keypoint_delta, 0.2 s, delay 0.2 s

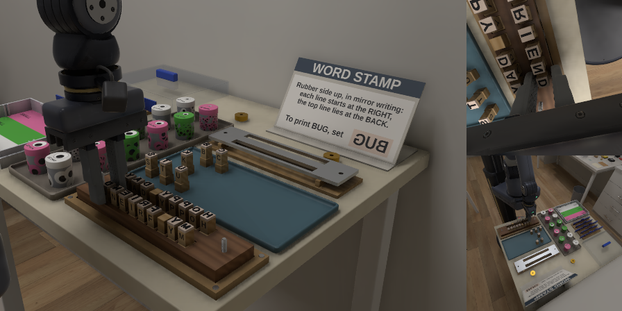R -154 296 545, 5 100 -5, -67 0 -74, 21. Base. Camera 333, 0 41 91, 100 -1 0

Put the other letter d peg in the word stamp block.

R501489501504500503498500497 B500500500
